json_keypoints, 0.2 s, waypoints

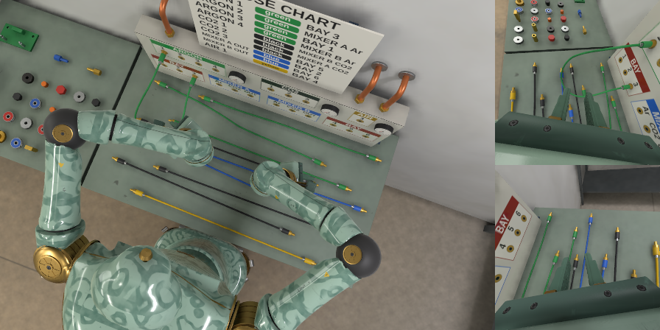R 486 -280 971, 23 -60 -76, -93 -36 0, 28. L 486 160 1023, 22 60 -77, 94 -35 0, 28. Base. Camera 311 -145 2072, 15 5 -99, 35 -94 0
{"right": {"points": [458.0, -207.3, 1062.3, 508.0, -271.2, 970.8, 463.6, -288.3, 970.8]}, "left": {"points": [459.6, 87.9, 1115.0, 508.1, 152.1, 1022.8, 463.4, 168.5, 1023.0]}, "base": [0.0, 0.0, 0.000]}

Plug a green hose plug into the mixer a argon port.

{"right": {"points": [516.8, -269.5, 1025.3, 548.5, -343.8, 933.4, 501.3, -349.1, 933.7]}, "left": {"points": [525.5, 34.7, 1084.1, 556.5, 109.0, 991.9, 509.1, 113.8, 992.2]}, "base": [0.5, 0.3, 0.000]}
